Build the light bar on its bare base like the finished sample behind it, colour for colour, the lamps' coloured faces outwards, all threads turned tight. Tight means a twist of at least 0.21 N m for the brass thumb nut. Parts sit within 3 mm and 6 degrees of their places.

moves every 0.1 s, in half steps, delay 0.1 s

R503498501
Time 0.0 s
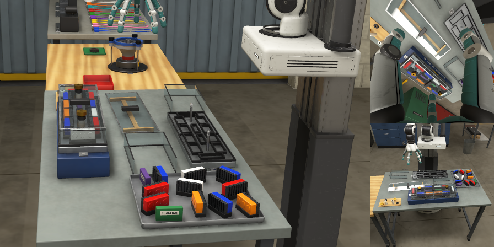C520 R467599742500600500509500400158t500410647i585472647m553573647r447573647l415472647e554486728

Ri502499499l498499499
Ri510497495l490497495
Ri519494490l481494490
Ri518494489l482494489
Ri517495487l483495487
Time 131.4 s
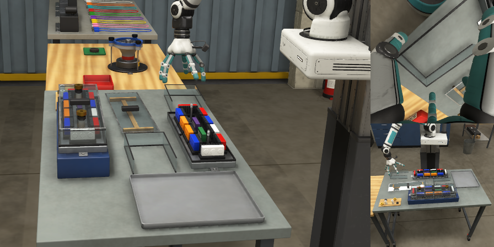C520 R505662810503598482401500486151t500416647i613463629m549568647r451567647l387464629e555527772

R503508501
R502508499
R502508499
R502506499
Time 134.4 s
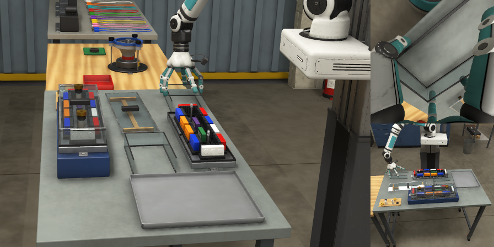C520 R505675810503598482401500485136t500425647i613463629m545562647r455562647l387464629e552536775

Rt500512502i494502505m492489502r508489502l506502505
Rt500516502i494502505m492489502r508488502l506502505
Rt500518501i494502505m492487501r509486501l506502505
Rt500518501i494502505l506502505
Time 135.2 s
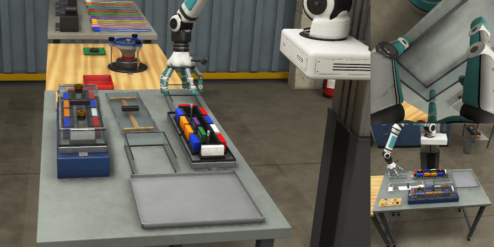C520 R505674810503598482401500485132t500425647i601467639m543560647r458559647l399467639e552536775

R503468497i495501503l507502504
R502446490m494486501r506485501l506502503
R503430477l505502503
R506430443498502501500
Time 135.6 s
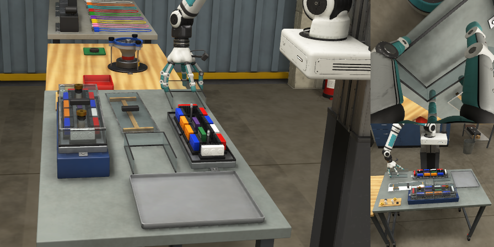C520 R505668810503598482401500485132t500425647i595469643m543560647r458559647l407470643e553531774

R509440409498504501500
R511460387
R512476375498500501500
R513490371t500519501i499501500m495487501r506486501l501500500
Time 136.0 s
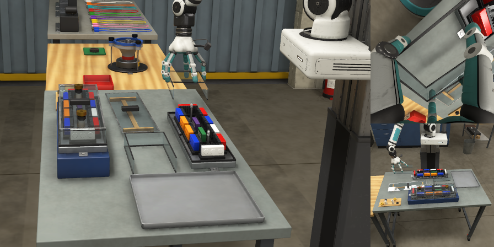C520 R506656792502598482401500486131t500424647i594469643m543559647r457558647l410471645e556516763

R513494371498498501500
R513498373496496502500i498501501
R513502377496494502500i497501501m496487501r505486501
R511506389497494503500
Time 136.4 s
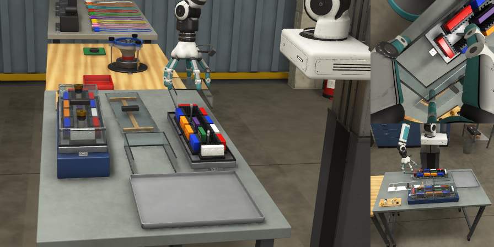C520 R509655764502598481401499485131t500424647i593470643m543559647r457558647l411471645e556508750

R510512405497494503500
R507528440
R504542472
R501540493
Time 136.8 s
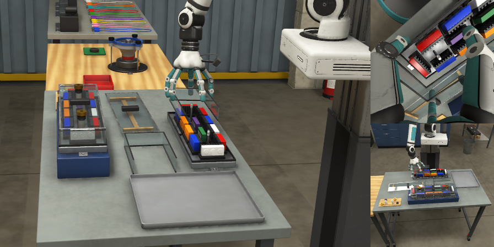C520 R510659744501598480402497481131t500424647i590471645m543558647r457558647l411471645e553507741

R503528501i499500501r504485501
R503512501
R503502501t500518501m497486500r504485500
hold
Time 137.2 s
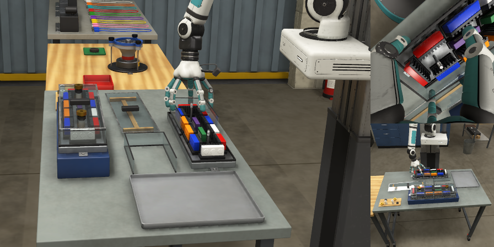C520 R511666743501598479402497481131t500423647i590471645m543558647r457558647l411471645e549511742

hold
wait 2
R501498502
hold
R501498502
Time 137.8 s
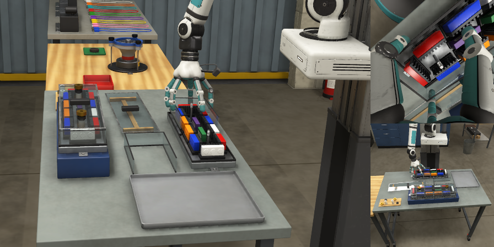C520 R510666744501598479402497481131t500423647i589471645m543557647r457557647l411471645e549511742

Rm498487501r503486501
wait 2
R502498499
R499500498499498498500
R497502499r502485500
R500506500
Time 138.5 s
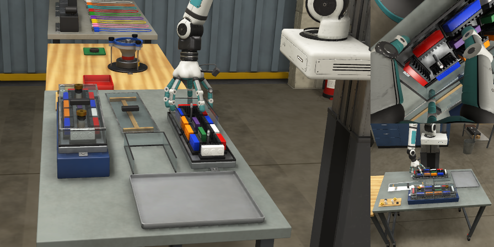C520 R510666744502598479402498481131t500423647i589471645m544557647r457557647l411471645e549512742

R503506503
R505504507
R505502507
R505502502502500499500
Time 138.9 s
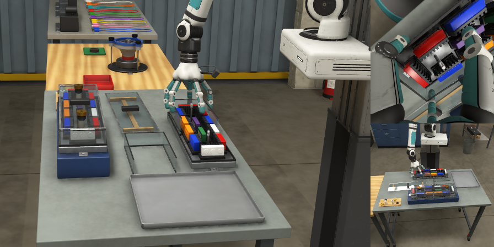C520 R510668744502598479402497480131t500423647i589471645m544558647r457557647l411471645e548513743

R504504500503500497500t500520501m498486500
R502504499503500497500
R502506499503500497500
R503506497
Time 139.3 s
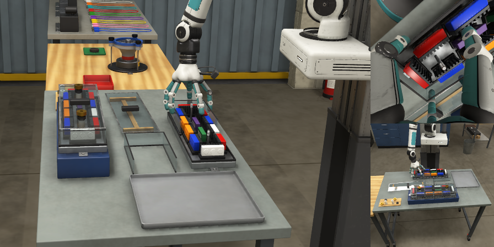C520 R510668744503598481402499481131t500423647i589471645m544558647r457557647l411471645e547513742

R503504497
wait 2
Rt500516501m499488500r502487500
Rt500507501m500495501r501495501
Rt500499500m500501500r500500501
Rr499500500
Rt500499500m501500500r499500500
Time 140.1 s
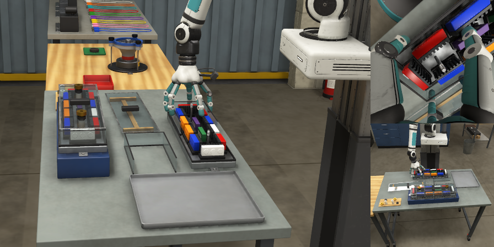C520 R510669744504598482402500481134t500421647i589471645m543559647r456559647l411471645e546514742

R502494499r499500500
R502482499t500498500i502500499m503501500r498501500l498499499
R501466497t500495500i507498496m506506500r495506500l493498497
R495448487t500495500i513496492m506508499r495508499l487496493
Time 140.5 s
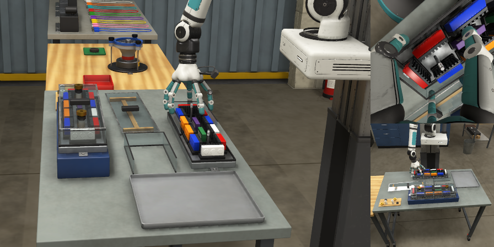C520 R510667743504598481402500481138t500419647i590471645m545561647r455560647l410471645e547513741

R486434471500498500500i513496492m503506500r497506500l487496492
R471434441500496500500t500499500i513496491m500502500l487496491
R458444411501494502500t500502500i510497492l489496492
R448464394i509497493r501500500l491497493
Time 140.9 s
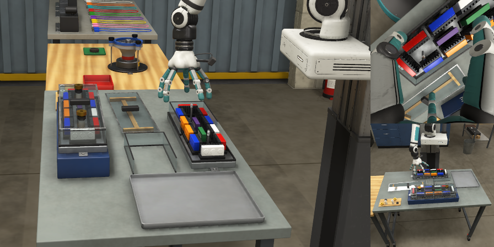C520 R505654734504598482402500479152t500415647i605466635m550567647r450567647l394466635e553505735

R443480385498496501500
R442490383
R442496383
R444504383l499500499
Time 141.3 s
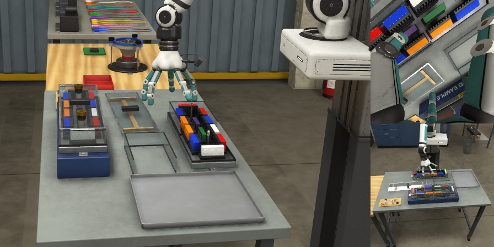C520 R493650709504598482403500476150t500417647i613464629m549567647r451567647l388464630e551505721

R445514386498502501500
R451524399498504501500
R459536418498504501500
R471546443498504501500l498499498
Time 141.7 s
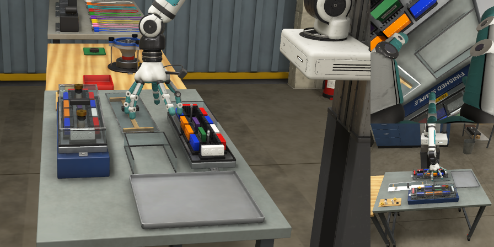C520 R481654686504598482402500478150t500417647i613464629m549567647r451567647l389464631e544513709

R484550468
R493542488
R499528498
R501514502
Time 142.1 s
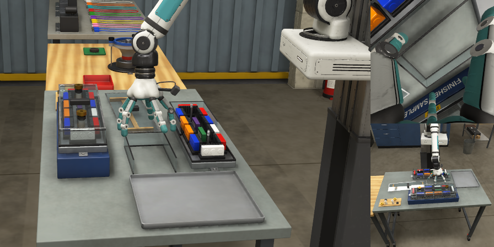C520 R478664679504598482402500480150t500417647i613464629m549567647r451567647l387463629e538522704

hold
hold
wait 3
R502496504
hold
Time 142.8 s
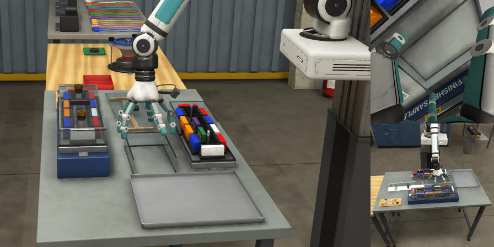C520 R478665679504598482402500479150t500417647i613464629m549567647r451567647l387463629e537523703

R502498504
hold
hold
R503508501
R503520501
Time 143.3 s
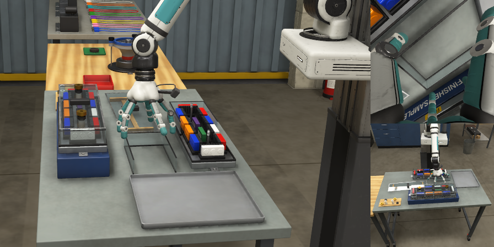C520 R478665679504598482402500479150t500417647i613464629m549567647r451567647l387463629e537523704

R501530502
R501534502
R502528504
R503518503
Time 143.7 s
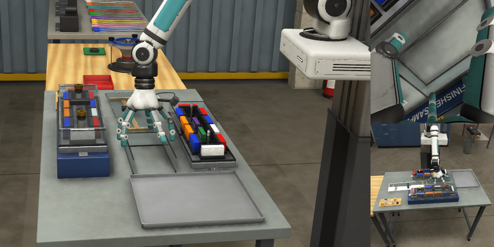C520 R478672679504598482402500480150t500417647i613464629m549567647r451567647l387463629e535528703

R503508503
hold
R501498502
Rt500502500m499499500r501499500
Rt500505500m497497500r503496500
Rt500508500m495494500r505494500
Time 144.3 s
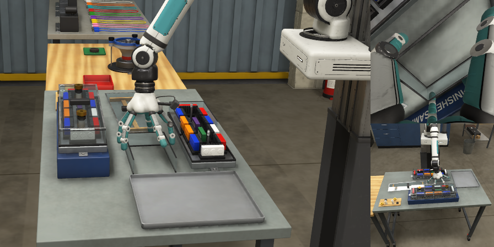C520 R478674679504598482402500479147t500419647i613464629m548566647r452566647l387463629e534530703

Rt500509500m494492500r505492500
Rt500504500m498497500r502497500
Rt500498500l501500500
Rt500505502i498500502m497494501r504494501l503501502
Rt500513502i495501505m493489502r508489502l505502505
